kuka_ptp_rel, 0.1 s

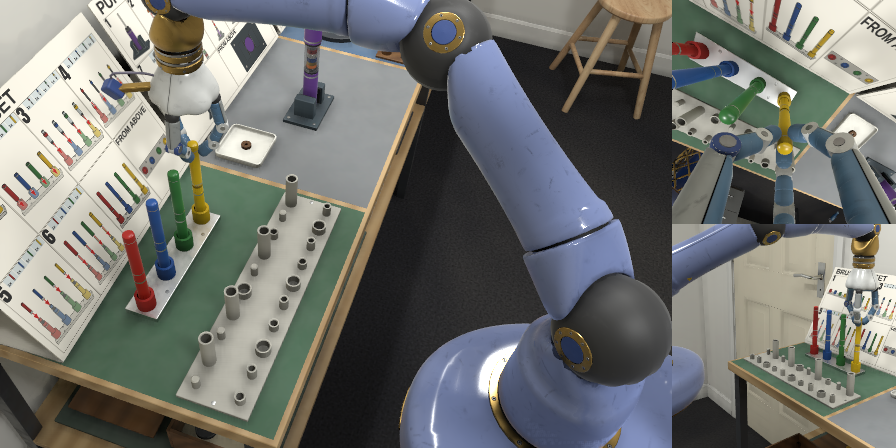R joints -138 -58 -124 59 -46 83 93, 625 -183 165, 0 0 -100, 1 -100 0, 11, tips 0 -12 146, 12 6 146, -13 8 146. Torso joints 532. Base. Camera 257 420 801, 15 -64 -75, -95 -31 7

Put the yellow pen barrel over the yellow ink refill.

PTP_REL {A1 -0.24, A2 -0.23, A3 0.03, A4 -0.46, A5 -0.10, A6 0.35, A7 6.21}
GRIP(9.8)
SET_thumb({thumb_x 0.0, thumb_y -3.0, thumb_z 0.0})
SET_index({index_x 4.1, index_y 1.0, index_z 1.0})
SET_middle({middle_x -3.9, middle_y 2.1, middle_z 0.9})
